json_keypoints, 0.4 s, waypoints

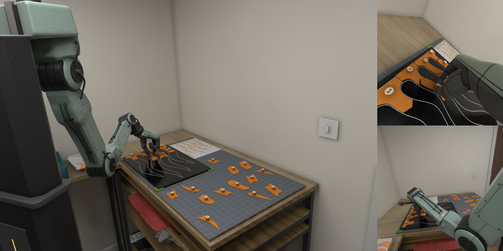R 666 79 49, 3 -2 -100, 89 -45 3, 1, tips 20 41 149, 21 71 150, 8 53 81, -13 50 72. Base. Camera -531 -688 628, 88 38 -29, 38 -92 -7
{"arm": {"points": [663.2, 80.7, 168.8, 656.7, 83.7, 48.5, 675.8, 74.0, 49.2], "thumb": [19.8, 41.4, 148.7], "index": [21.3, 71.2, 149.9], "middle": [7.8, 52.8, 81.2], "ring": [-13.3, 49.7, 72.2]}, "base": [0.0, 0.0, 0.000]}

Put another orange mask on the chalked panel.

{"arm": {"points": [663.1, 80.6, 169.2, 656.3, 84.2, 48.9, 677.9, 73.5, 49.8], "thumb": [19.6, 39.3, 148.9], "index": [21.3, 72.8, 150.0], "middle": [7.7, 52.7, 81.0], "ring": [-13.2, 49.5, 72.9]}, "base": [0.1, 0.0, 0.000]}
